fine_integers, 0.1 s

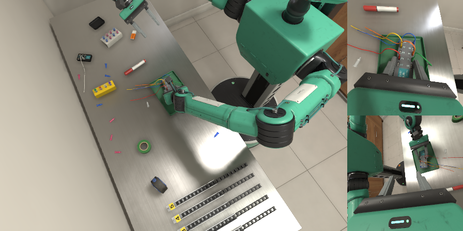R 501 -322 292, -28 66 -70, 90 -8 -43, 62. L 526 -159 35, -16 -69 -71, -98 22 1, 49. Base. Camera 782 293 988, -18 -33 -93, -82 57 -4
50088,-32177,29209,-18618,-14451,-2570,6176,52586,-15867,3547,15394,-19085,6203,4944,0,0,0

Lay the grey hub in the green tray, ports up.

50137,-32185,29182,-18626,-14452,-2560,6176,52572,-15818,2397,15382,-19062,6234,3951,3,0,1
